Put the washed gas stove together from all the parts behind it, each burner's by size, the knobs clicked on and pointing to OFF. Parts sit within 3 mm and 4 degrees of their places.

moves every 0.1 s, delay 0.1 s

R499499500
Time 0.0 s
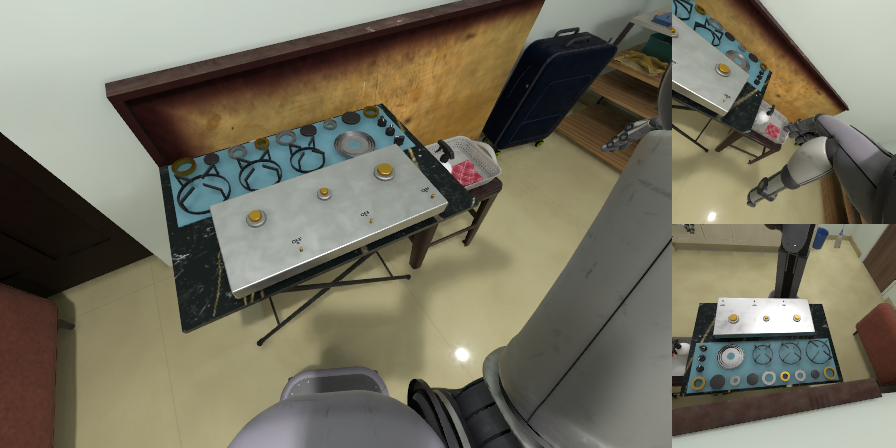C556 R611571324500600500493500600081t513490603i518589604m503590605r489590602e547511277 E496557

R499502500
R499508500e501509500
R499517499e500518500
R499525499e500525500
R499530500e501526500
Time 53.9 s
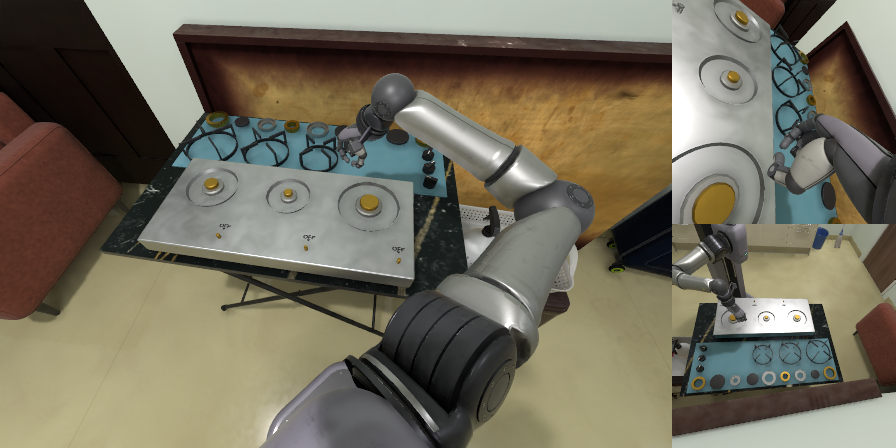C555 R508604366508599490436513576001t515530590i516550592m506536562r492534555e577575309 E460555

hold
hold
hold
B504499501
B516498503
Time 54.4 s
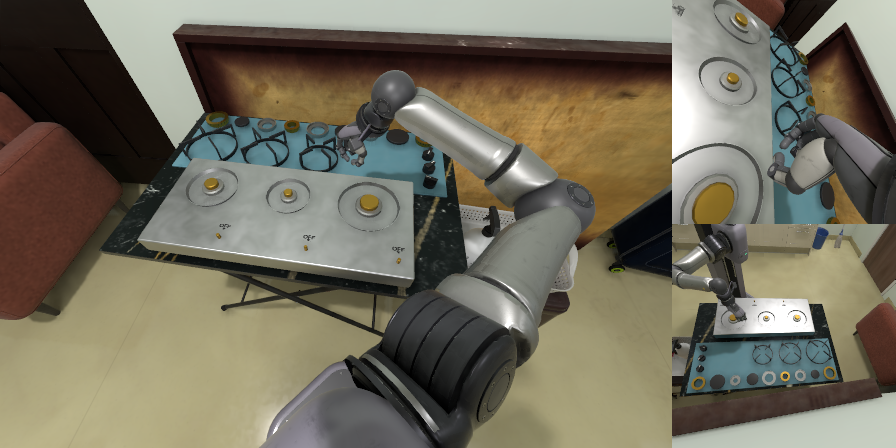C555 R508604366509599490436513576001t515530590i516550592m506536562r492534555e577575310 E460555

B529496506
B535495507
B529495506
hold
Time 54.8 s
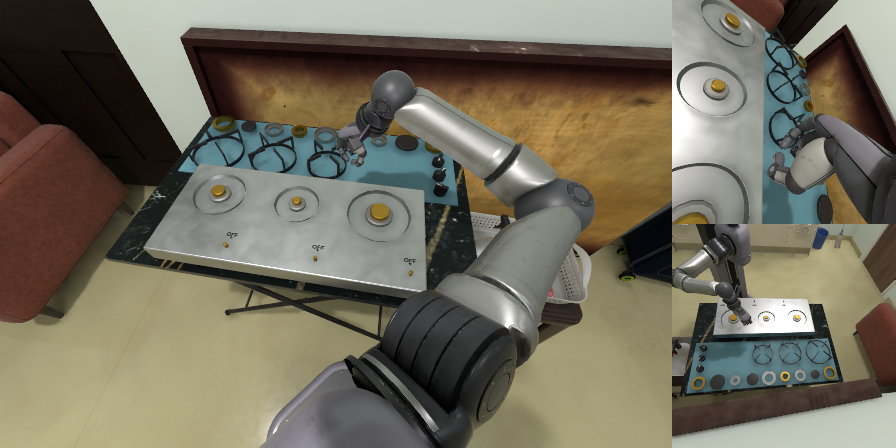C555 R508604366509599490436513576001t515530590i516550592m506536562r492534555e577575310 E460555

hold
hold
hold
hold
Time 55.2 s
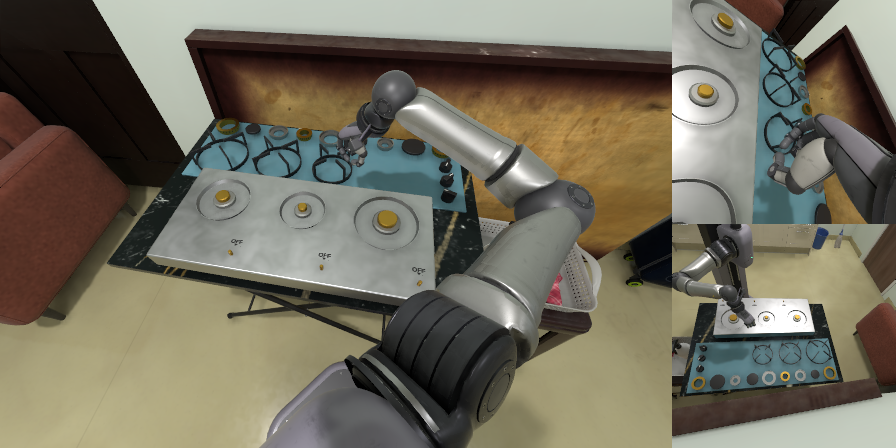C555 R508603366508599490436513576001t515530590i516550592m506536562r492534555e577575310 E460555

hold
hold
hold
Rt500499501i499501501
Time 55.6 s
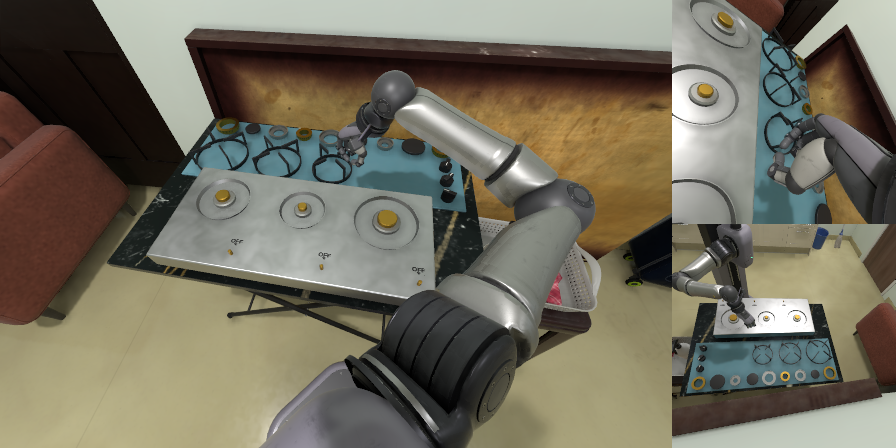C555 R508604366509599490436513576001t515530590i516550592m506536562r492534555e577575309 E460555

Rt500492508i498509509
Rt499478514i497523514
Rt500468512i498533510
Rt498468506i499528503
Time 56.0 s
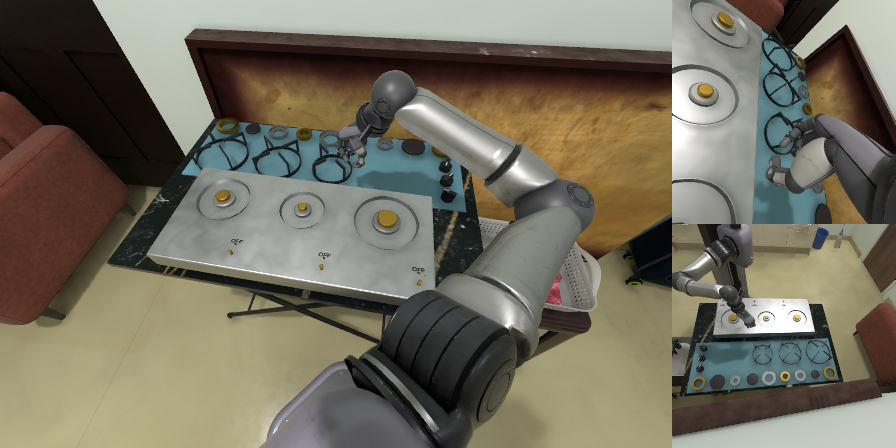C555 R508604366509599490436513576013t515522598i513560601m506536562r492534555e577575309 E460555

Ri500517498
Rt498489498
hold
hold
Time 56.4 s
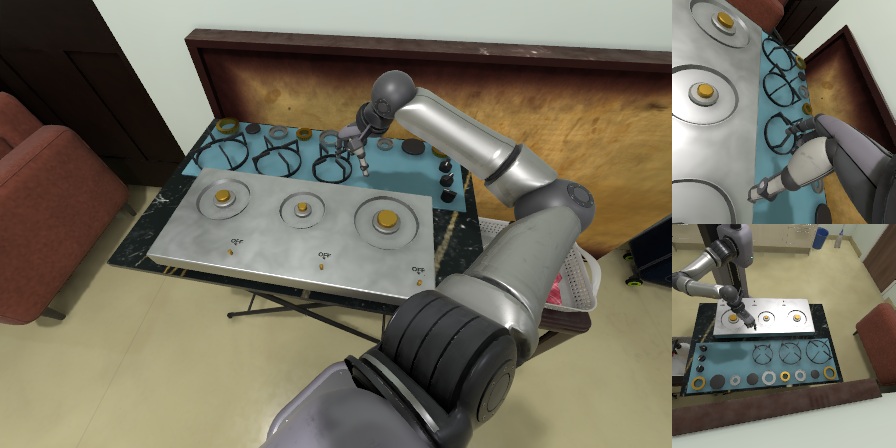C555 R508604366509599490436513576058t513491604i512588604m506536562r492534555e577575310 E460555

R503495507501505501500t500508501i500492501
R508492515501510502500t500511502i500490502
R513494524502516504500t500506502i500494502
R516500529502519504500t501514502i501487502m500500499r500500499
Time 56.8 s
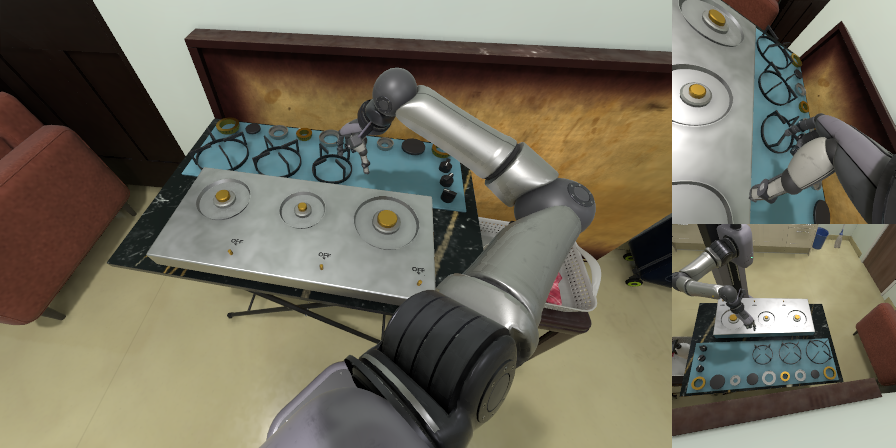C555 R509602369507599490440512579051t513496604i512582605m506536562r492534555e577574310 E460555

R517506533502521505500t500502500i500497500m499500500r500500501
R518510534502521505500t501513501i501487501m500500499r500500499
R518511534503522505500t501525497i502476497m500500497r500500498
R518512533503522505500t500497499i500504499m500500501r500500501
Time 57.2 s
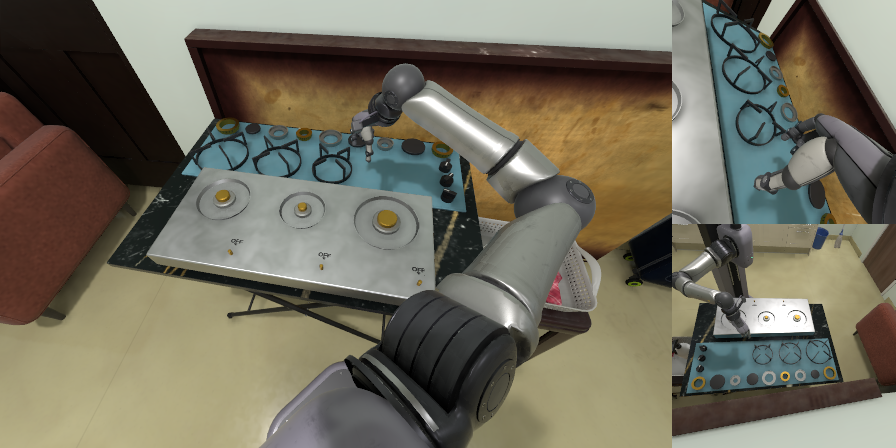C555 R515604380498600491461508592039t513504605i513574606m505536562r492534555e577573310 E460555

R517513532503522505500r500500501
R517514533503522505500
R517515533503521504500
R518515533503521504500
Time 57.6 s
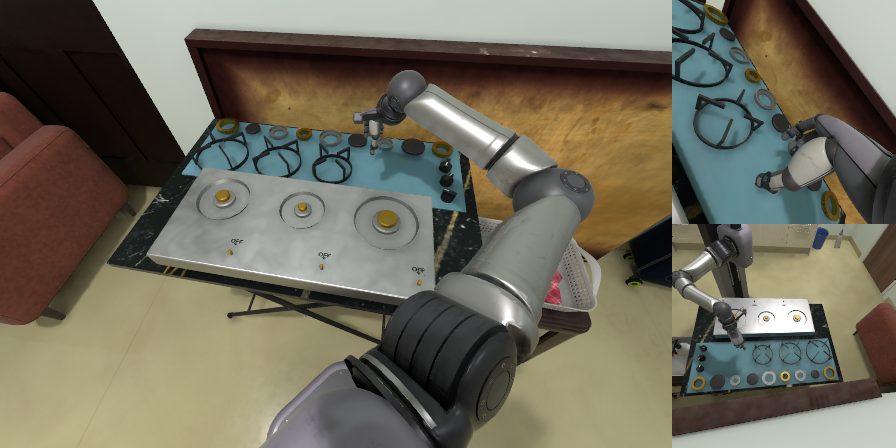C555 R521609392490599496488503599040t513504605i513576606m505536562r492534555e575571312 E460555

R517515532503522505500
R517516532502522505500t500499500
R517516533503522505500
R517516533503522505500
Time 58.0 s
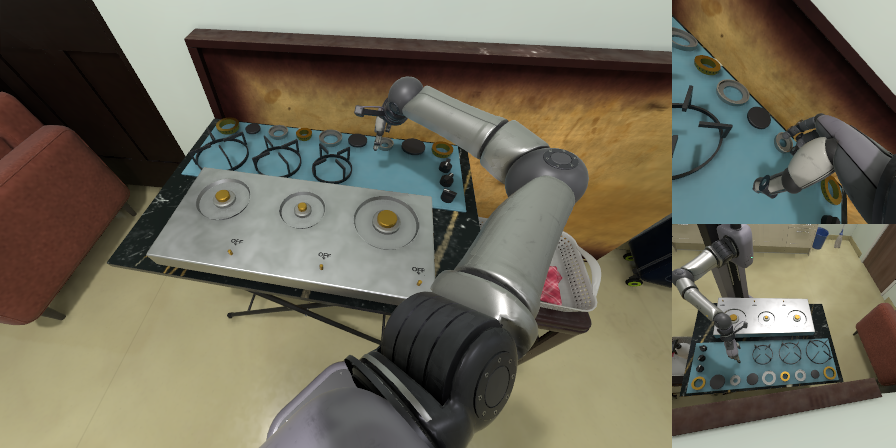C555 R527615405484599502515501599044t513501604i513578605m505536563r492534555e570565316 E460555

R518517533503522505500
R518517532502521505500
R517517532502521504500
R516517531503521504500
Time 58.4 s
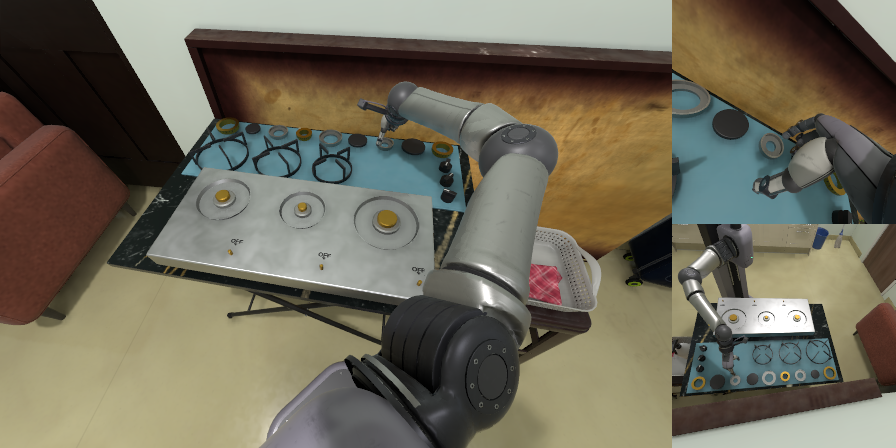C555 R534621417479597510541500591044t513500604i513578605m505536563r492534555e559561322 E460555

R512515526503518504500
R510512519502513503500
R505506511502507502500
R503502504501503500500
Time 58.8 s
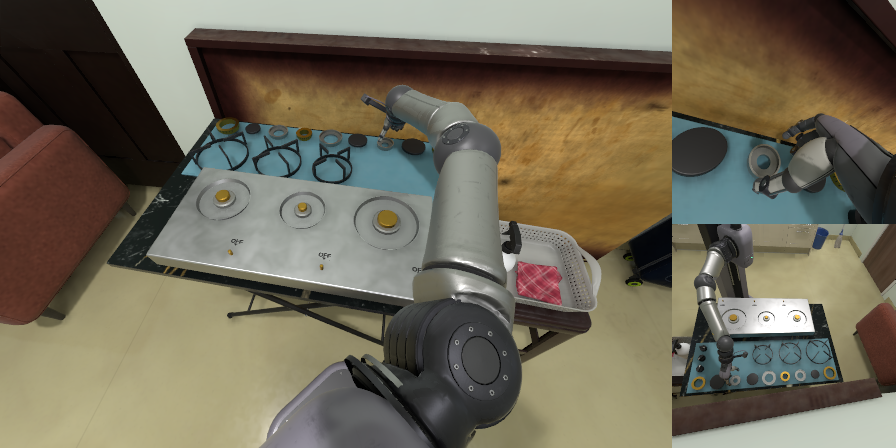C555 R539627427477596517561501580044t513500604i513578605m505536563r492534555e546566328 E460555

hold
hold
hold
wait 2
R500498498
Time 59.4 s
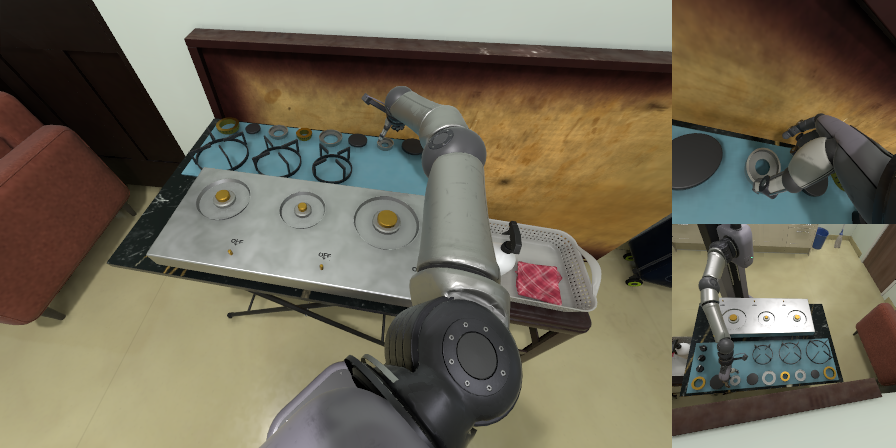C555 R540628429477596518563500578044t513500604i513578605m505536563r492534555e544568329 E460555

hold
hold
hold
R500505498500501500500
R500512498500502500500
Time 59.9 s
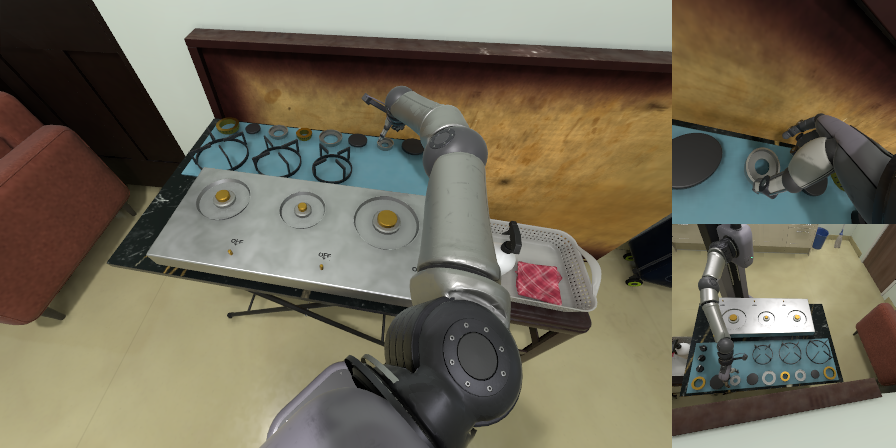C555 R540628429477596518563500578044t513500604i513578605m505536563r492534555e544567329 E460555

R499517498
R499518498501502501500
R499516498
R500513498
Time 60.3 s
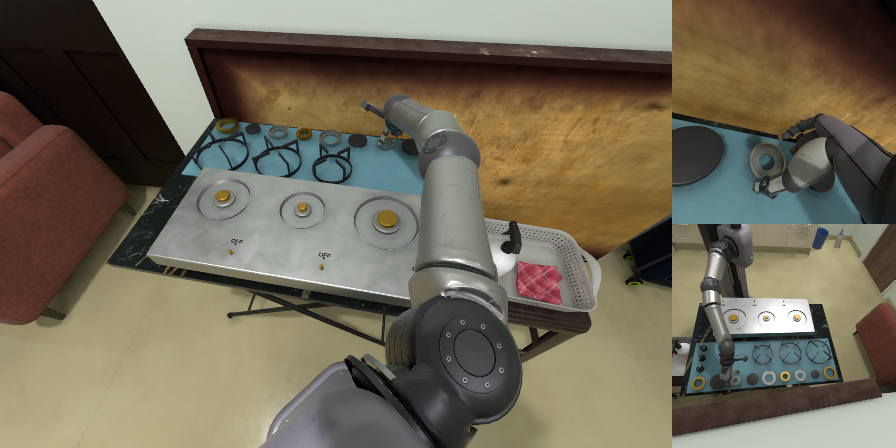C555 R540633429477596519564500577044t513500604i513578605m505536563r492534555e542570330 E460555

R500509499500500500500
R500507499
hold
hold
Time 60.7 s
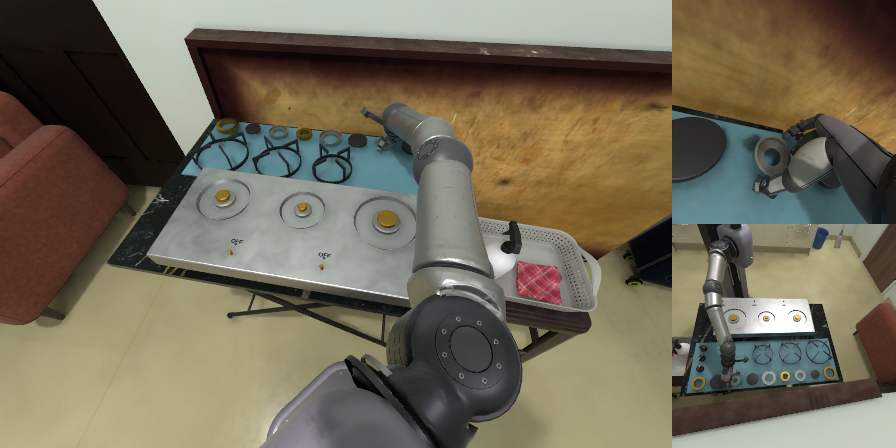C555 R540638429477595519565500576044t513500604i513578605m505536563r492534555e541573330 E460555

hold
R499498499500499499500t500504500i500496500
R499499499500497499500t500505500i500495500
R499499499i500495500
Rt500504500i500495500
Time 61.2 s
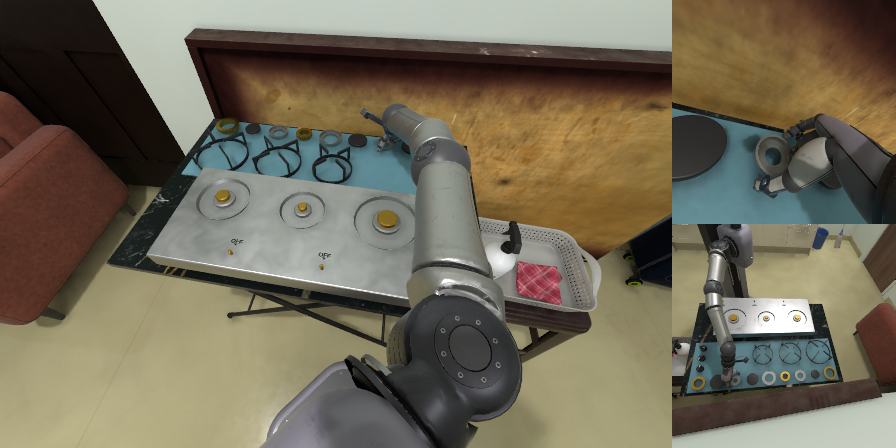C555 R540638429478596519564500577040t513503605i513575605m505536563r492534555e541574330 E460555

Rt500504500i500495500
Ri500495500
Rt500504500i500495500
Rt500505500i500494500m500500499
Rt500512499i501487499m500500497r500500498
Rt501519498i502481497
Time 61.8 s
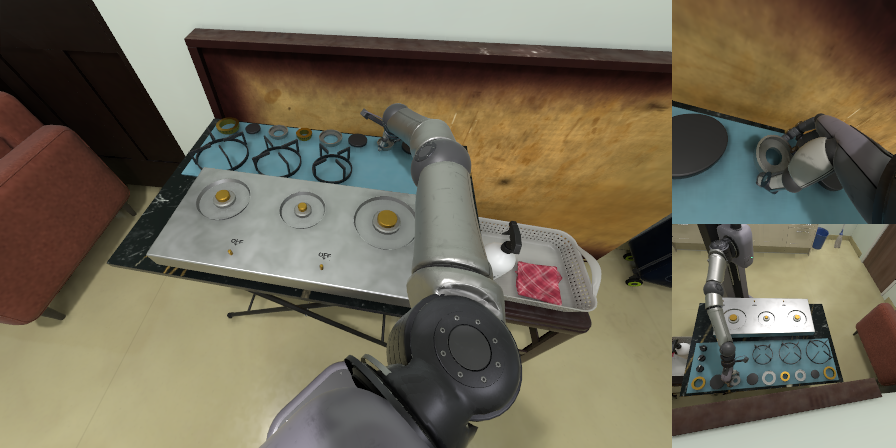C555 R540638429477596518563500578033t513507605i513569605m505536563r492534555e541574330 E460555

Rm500500497r500500497
R499497499t501520497i502480496m500500497
R499492499r500500498
R499486498m500500497r500500498
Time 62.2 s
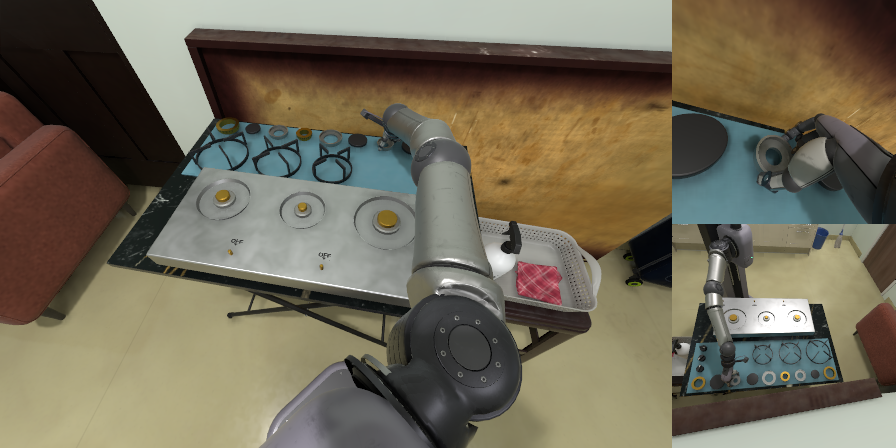C555 R540638429477596518563500578032t513508604i513568605m505537559r492534552e541574330 E460555

R495477492r500500498
R490471484e525469492
R481469473i501481497m500500498r500500498e534466486
R474471464e536471483
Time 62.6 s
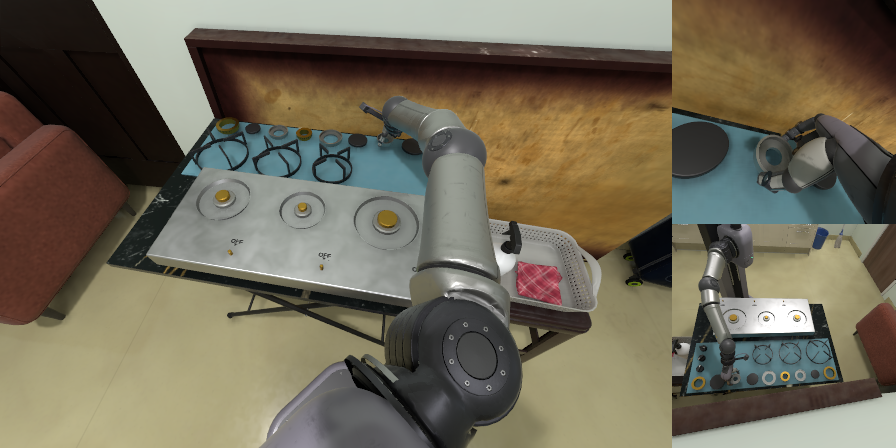C555 R538632427478596518563500578032t512508604i513568605m505537556r492534550e545566328 E460555

R468474457e535477481
R465478454t502520498m500501498r500501498e530486483
R464481452e526494485
R464484452e520498488
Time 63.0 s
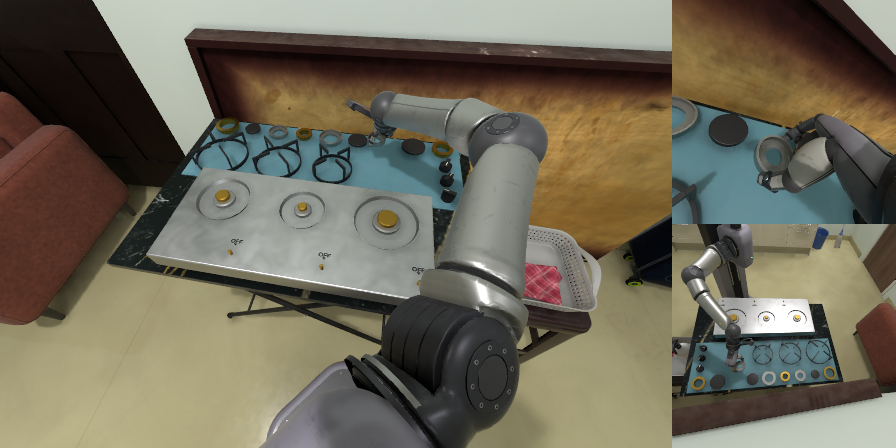C555 R528622413478596519563499578032t513508604i512568605m505537554r492534549e558558322 E460555

R464486451e515500491
R464487451t501520497r499501500
R463488451
R463489451
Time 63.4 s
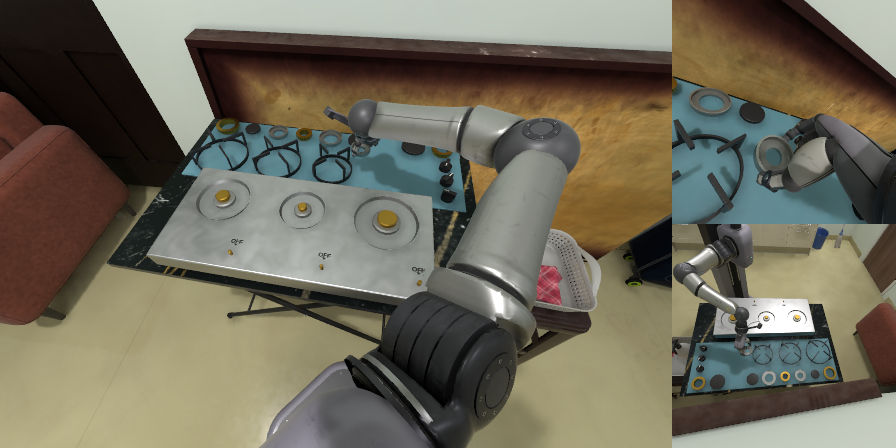C555 R515617396477596519563499578032t513508605i512568605m505538553r492535547e564557319 E460555

R463490451
R464491451
R464492451
R464493451e479484506
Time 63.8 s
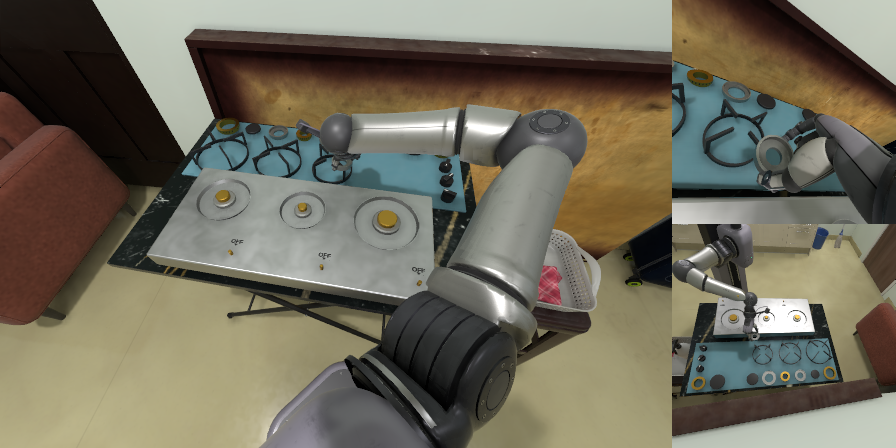C555 R502614378477596519563499578032t513508605i512568605m505538553r491536547e563553319 E460555

R464495451
R464496452
R467498456
R471500462
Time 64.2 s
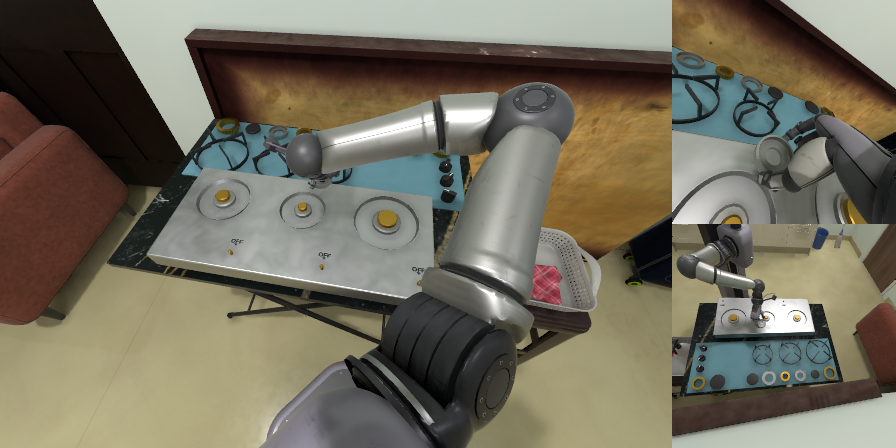C555 R489611361477596519563499578032t513508605i512568605m505538553r491536547e554546321 E460555

R479502471
R485503480
R492502489
hold
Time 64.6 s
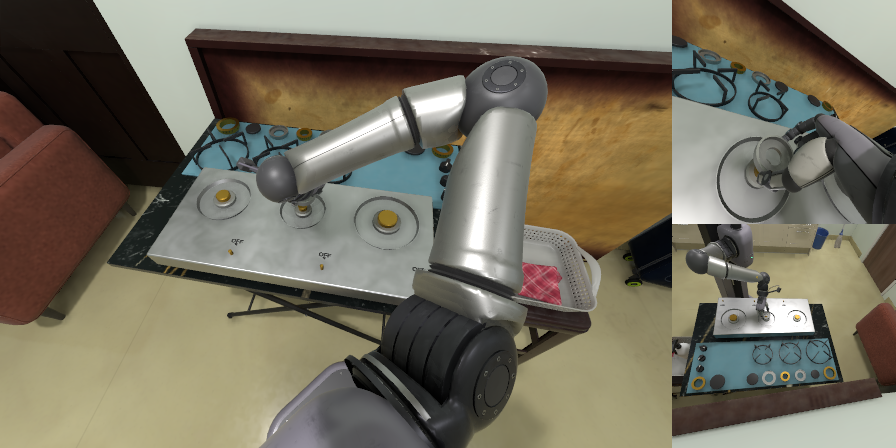C555 R481612349478596519563499578032t513508605i512568605m505538553r491536547e544541322 E460555

hold
hold
Rt499519497r500501499
hold
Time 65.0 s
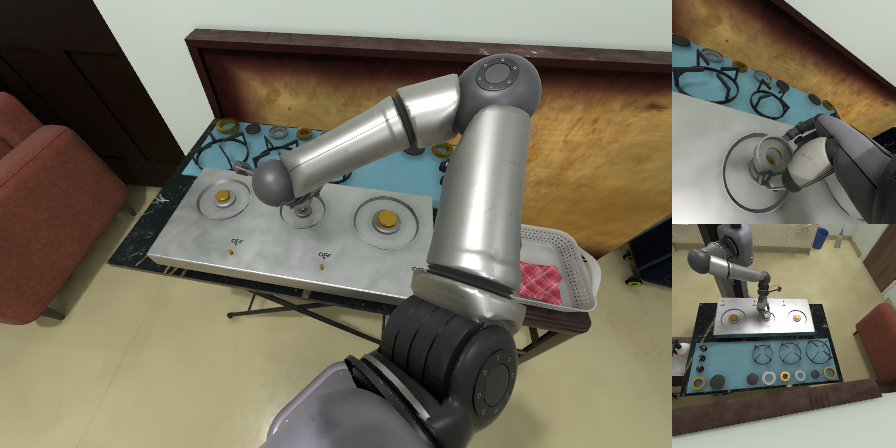C555 R480612348477596518563500578032t513508605i512568605m505538553r491536547e543541322 E460555

hold
R499500500
Rt502520498i502480497
hold
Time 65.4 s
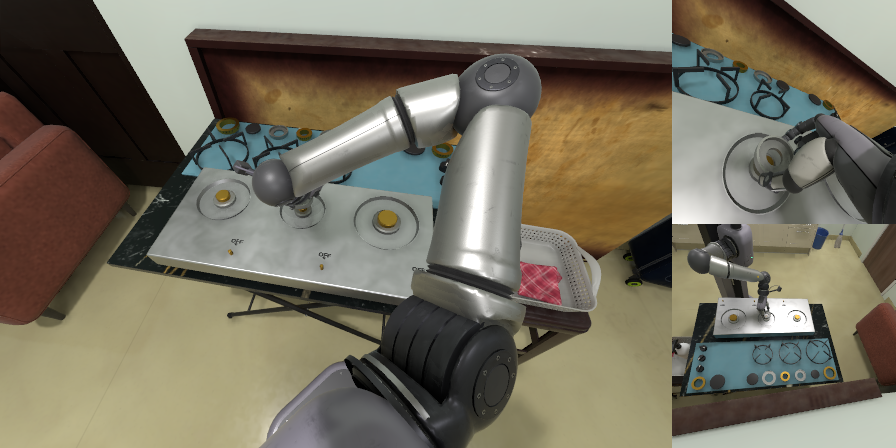C555 R480613349477596518563500578032t511508604i512568605m505538553r491537546e543541322 E460555

hold
R500502499500500501500
R501505499500500503500
R501509499
R500511499
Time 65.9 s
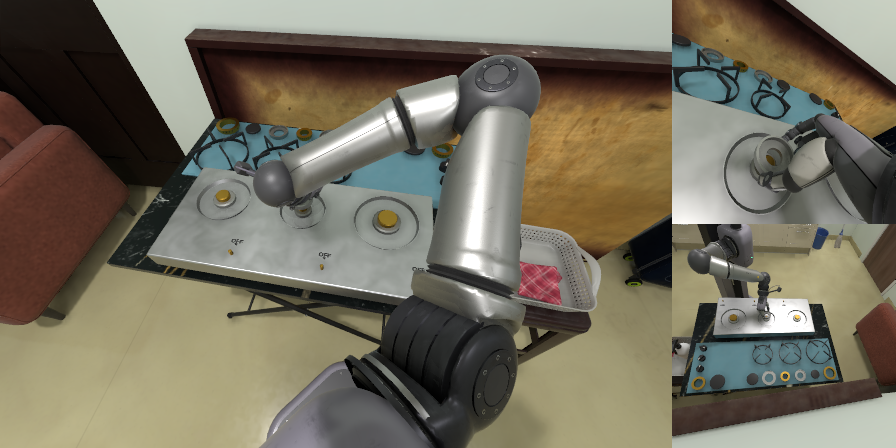C555 R480613349476595518563501578032t511508605i512568605m505538553r491537546e544541323 E460555

R500511499t503520497e499508504
R499510499e498507504
R500508499
R500506499
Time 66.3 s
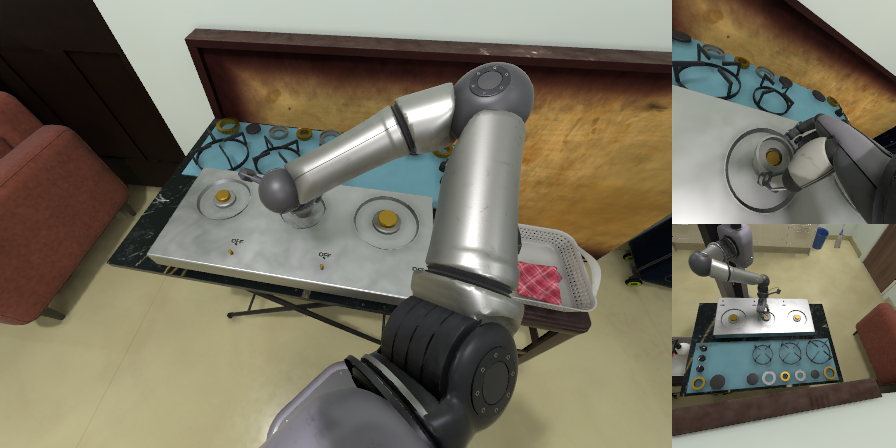C555 R480618349475595518563502578032t512508605i512568605m505538553r491537546e543544324 E460555

hold
R499501499
hold
hold
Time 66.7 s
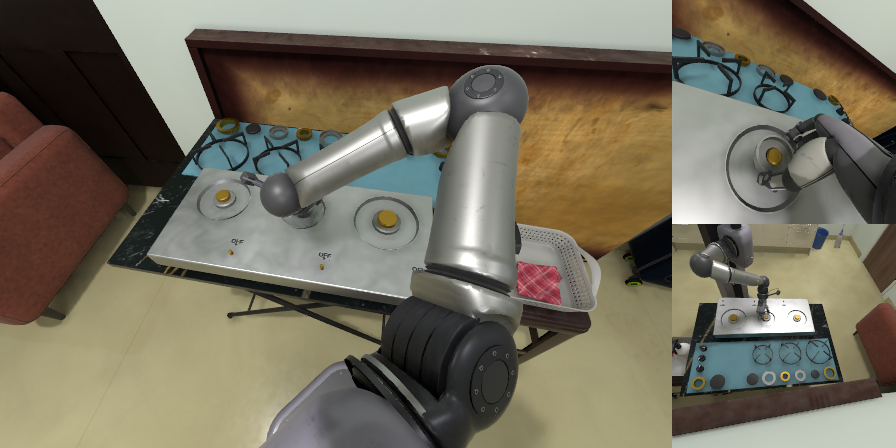C555 R480620349475595518563502578032t513508604i512568605m505538553r491537546e543544324 E460555

Rt501510499i501490499
Rt499500500i500499500
Rt500499500i500502500
R500498499t500498500i500503500
Rt500497500i500504500
R500497500t500493500i500508500m500499502r500499502
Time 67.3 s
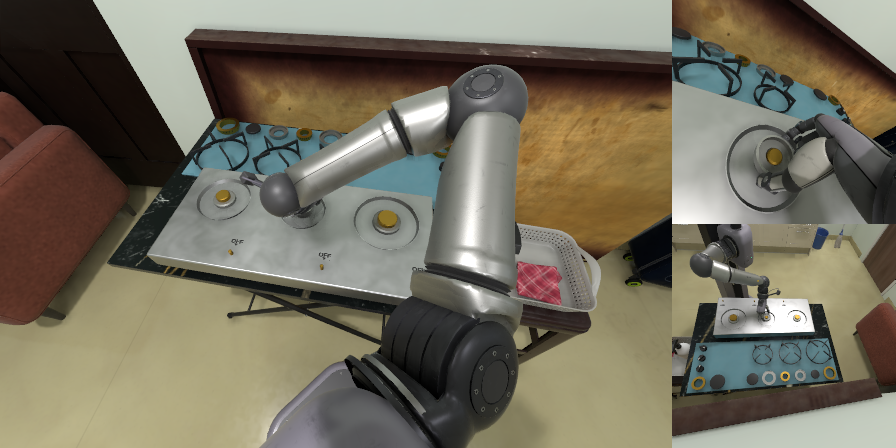C555 R480619349475595518563502578036t512506604i512571605m505538553r491537546e543544324 E460555

R500493500t500494500m500500505r501498505
R499485499t500496500i500504500m500500505r501498506
R499474499t500499500m500500505r501498506
R500466499m500500505r500499504
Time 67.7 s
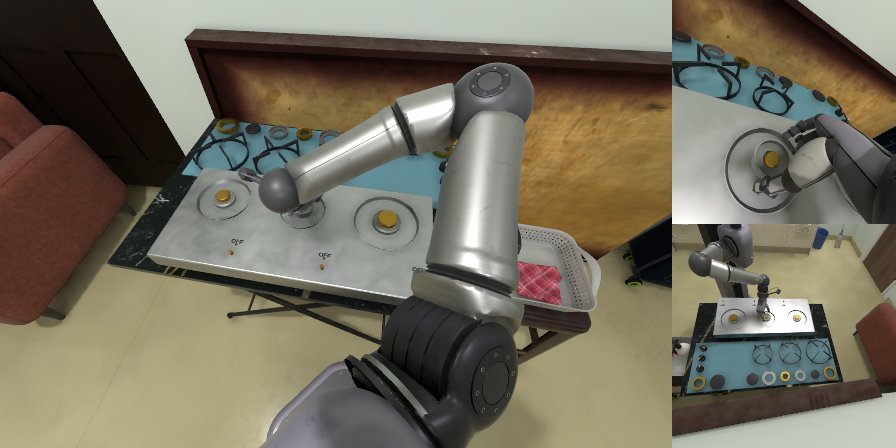C555 R480616349475595518563502578045t512500604i512578605m505537558r492534551e544543324 E460555

R500465499m500499504r500500503
R500470499
R499481499m500500501r500500501
hold
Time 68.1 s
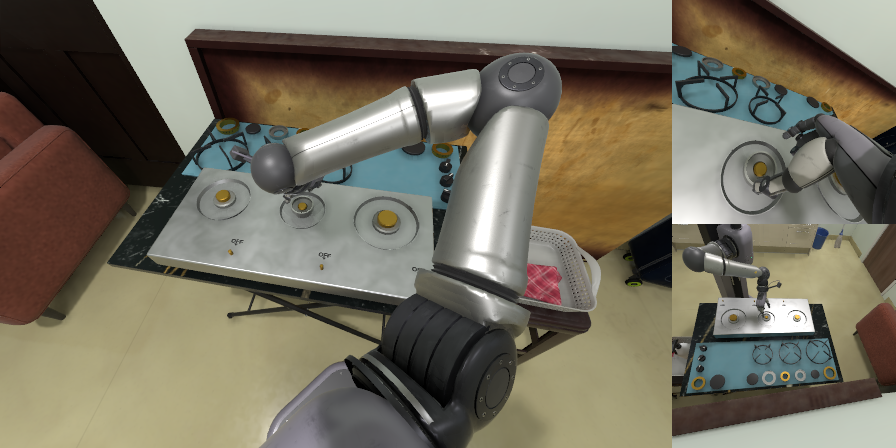C555 R480605349475595518563502578045t512500605i512578605m505536562r492534555e547540321 E460555

hold
hold
hold
B505505500
B515513500
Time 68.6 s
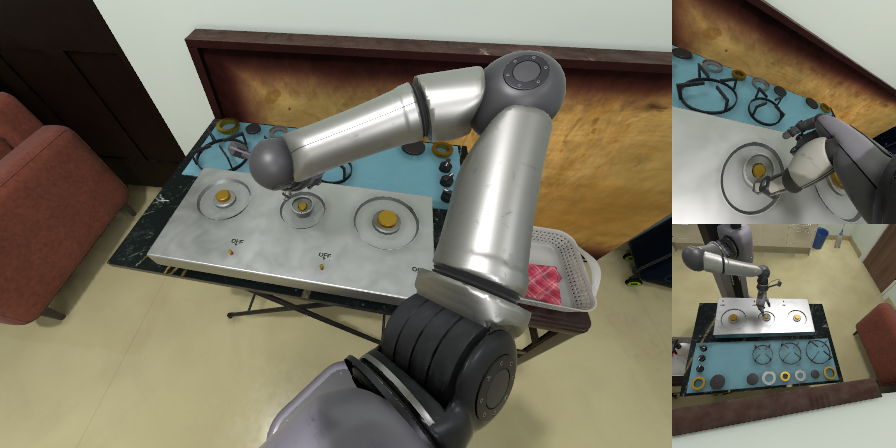C555 R480604349475595518563502578045t512500605i512578605m505537562r492534555e547539320 E460555

B527522499
B536530499
B542535499
B546538500
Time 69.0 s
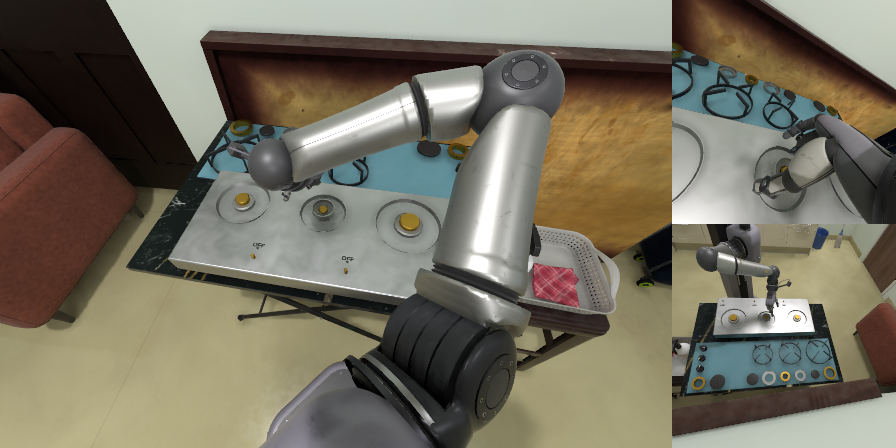C555 R479604348475595518563502578045t512500605i512578605m505537562r492534555e550539320 E460555

B547538500
B544537499
B539532499
B531526499
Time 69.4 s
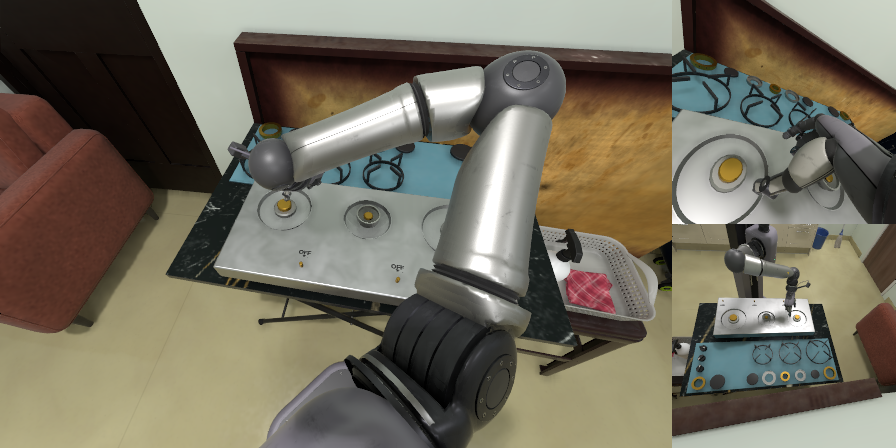C555 R480604348475595518563502578045t512500605i512578605m505537562r492534555e551539319 E460555

B522518500
B511510500
hold
hold
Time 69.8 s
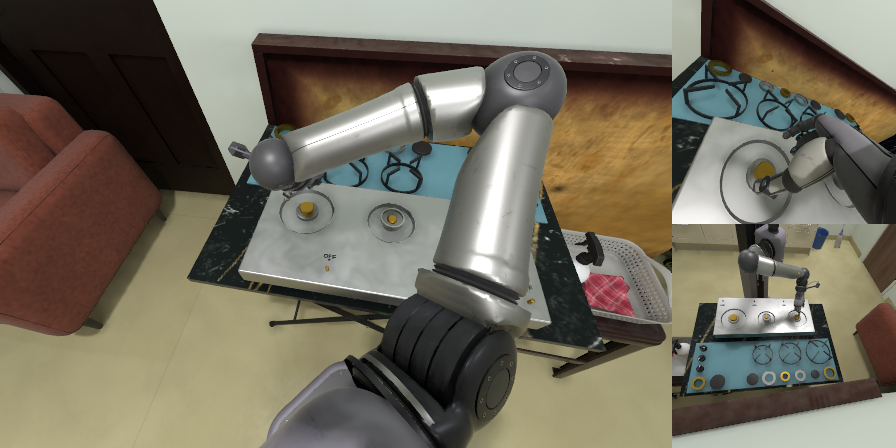C555 R480604348475595518563501578045t512500605i512578605m505537562r492534555e549539320 E460555

hold
hold
hold
hold
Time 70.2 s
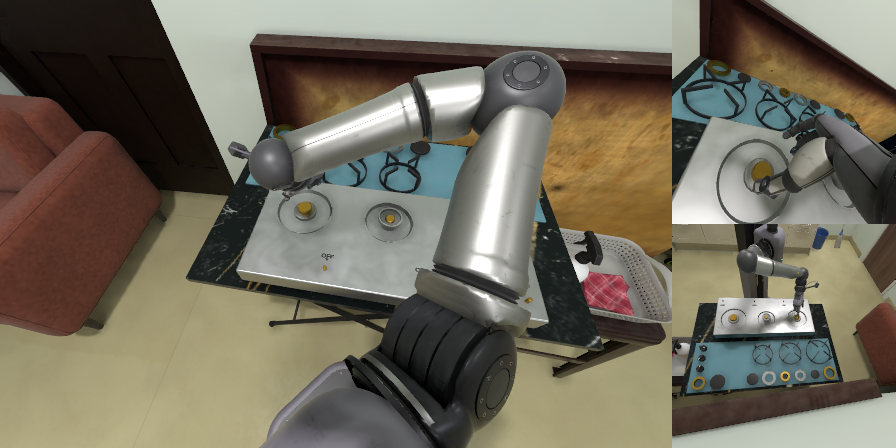C555 R480604349475595518563502578045t512500605i512578605m505537562r492534555e547539320 E460555

hold
R504492504500501500500t500495500i500506500
R510485512500503500500t500489499i500511499
R521485525501505500500
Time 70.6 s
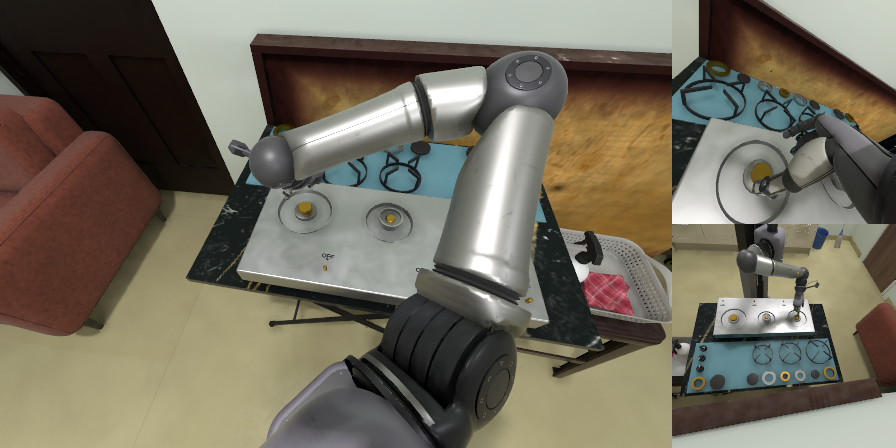C555 R481602349475595518563502577049t512497605i512582606m505537562r492534555e548539320 E460555

R530492535502507501500
R537500543502509501500
R539506546502510501500e525524498
R539510547502510500500
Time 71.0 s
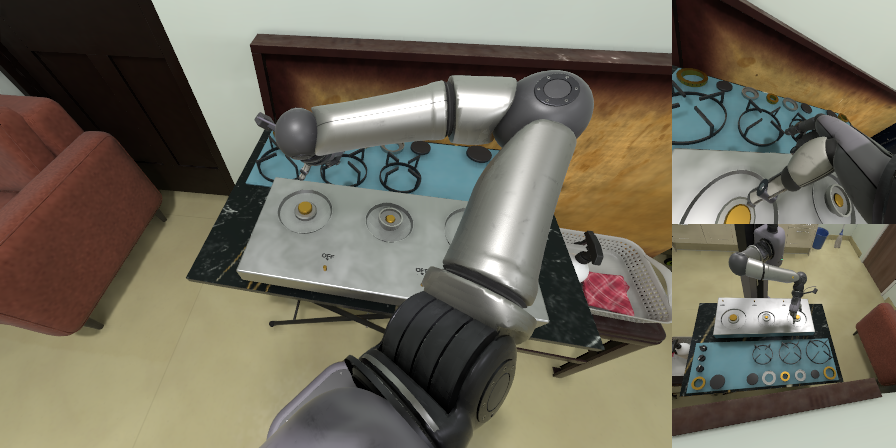C555 R491600363476594522570501571060t512489603i512587605m505537562r492534555e556543318 E460555

R539512546502510500500
R539514546502510500500
R539515546502510501500
R539517545502509501500
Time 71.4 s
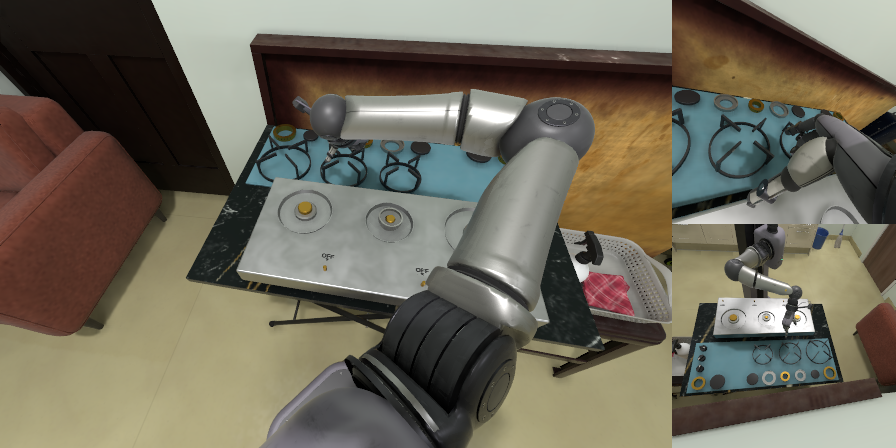C555 R506605380478594526578501562060t512489603i512587605m505537562r492534555e562550318 E460555

R539517545503509501500
R538518545503509500500e495509506
R538518545503510500500
R537520545502510500500
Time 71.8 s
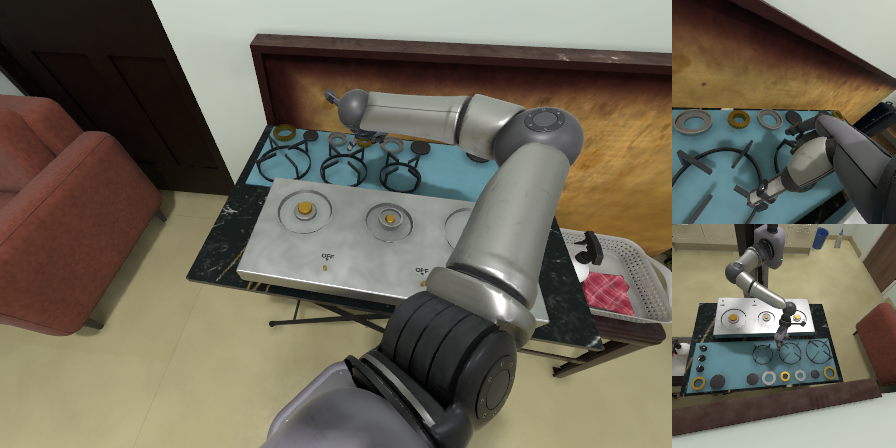C555 R520611397480593531585500553060t512489603i512587605m505537562r492534555e562554319 E460555

R537521545502509501500
R536521544502509501500
R536521543502509501500
R532521539502508500500
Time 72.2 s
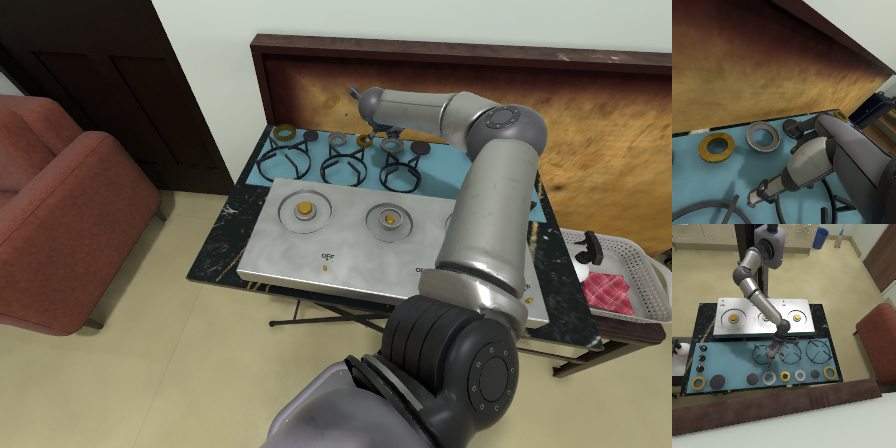C555 R534619414484592535591500542060t512489603i512587605m505537562r492534555e555556323 E460555

R527520534502507500500
R519517525502505501500
R512513517502504501500
R506508508
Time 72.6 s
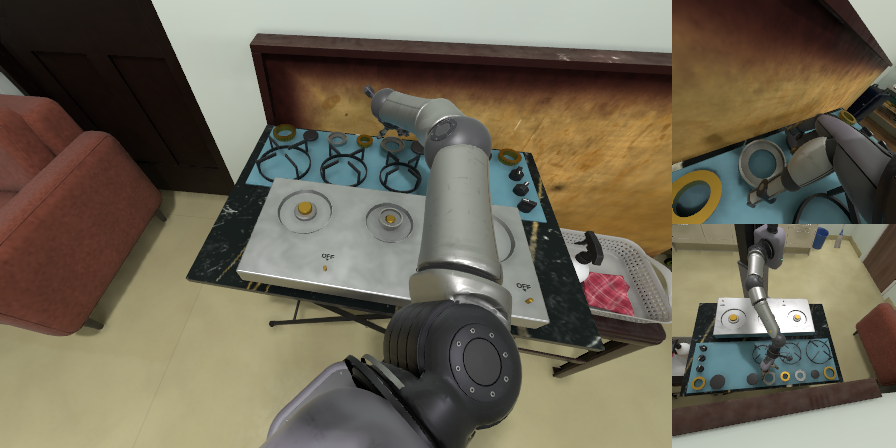C555 R544627425486592537594500534060t512489603i512587605m505537562r492534555e543563329 E460555

hold
hold
hold
hold
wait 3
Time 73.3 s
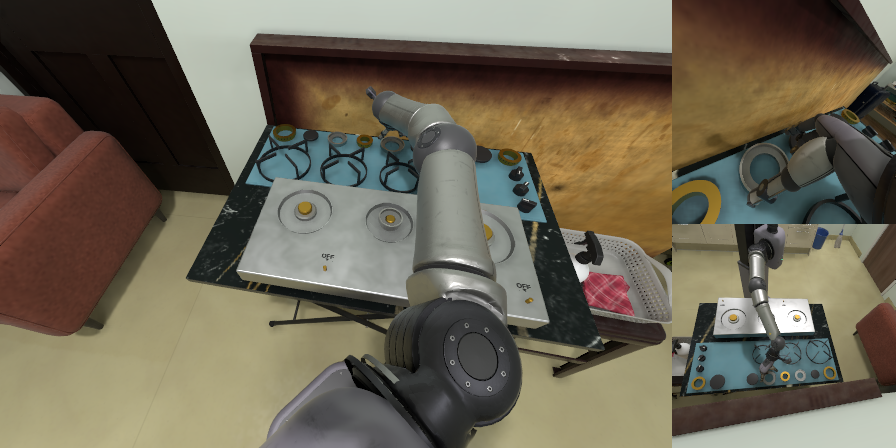C555 R545628427486591538594500533060t512489603i512587605m505537562r492534555e540567330 E460555

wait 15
R500505499500501500500
R500512499
R499517499500502499500
R499517499
R499515499
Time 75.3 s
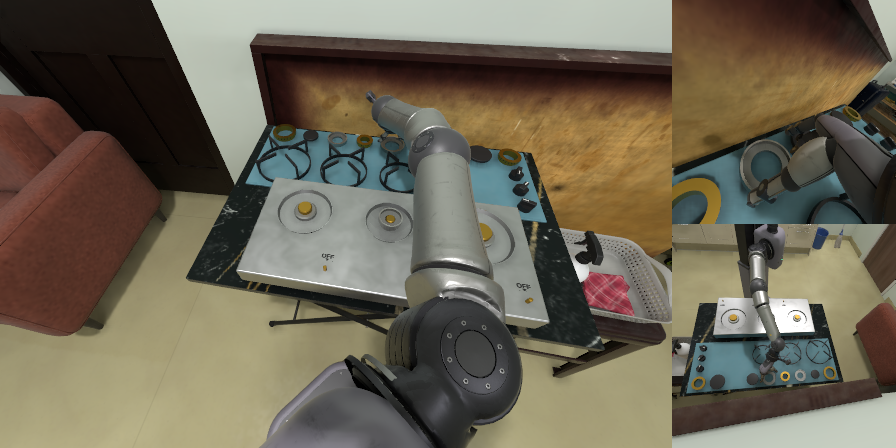C555 R545632427487591539595500532060t512489603i512587605m505537562r492534555e538569330 E460555

R500512498
R500509498
R500507499
R500504499
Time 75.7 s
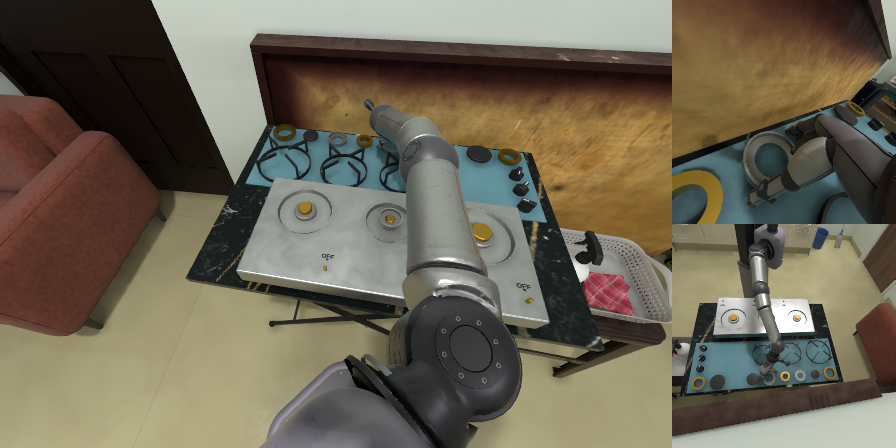C555 R545637427488591539595499531060t512489603i512587605m505537562r492534555e536573331 E460555

hold
hold
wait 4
R500498498
hold
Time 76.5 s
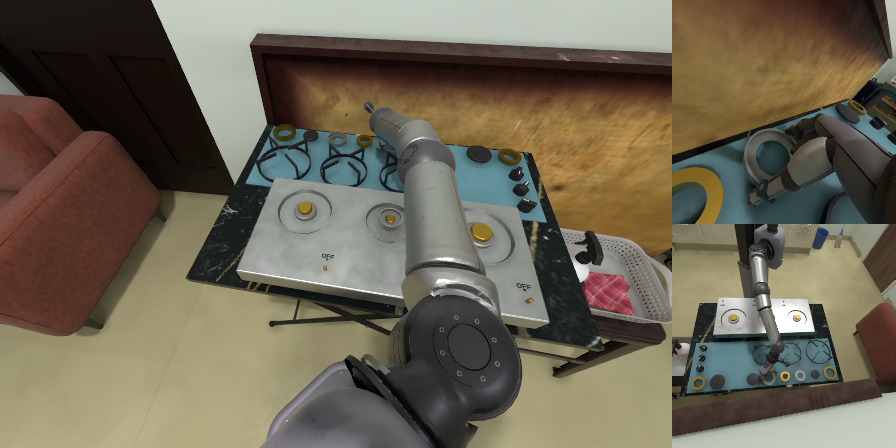C555 R545639427488591539595499531060t512489603i512587605m505537562r492534555e535574331 E460555

hold
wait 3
R500499499500499501500t500510502i500495501
R499499499500498501500i500495501
Rt500509501i500495500
